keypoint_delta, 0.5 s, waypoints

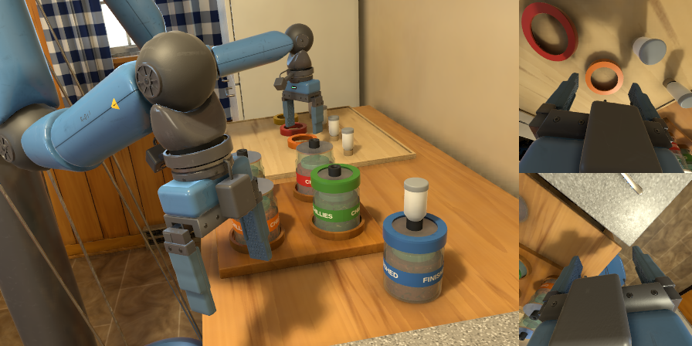R -60 285 393, 12 99 -8, -57 0 -82, 94. L 83 347 1113, -1 100 1, 64 1 -77, 94. Base. Camera 410, -4 39 92, 99 10 0

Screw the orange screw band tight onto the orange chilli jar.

R500500500 L491538497490499515517502480 B500500500
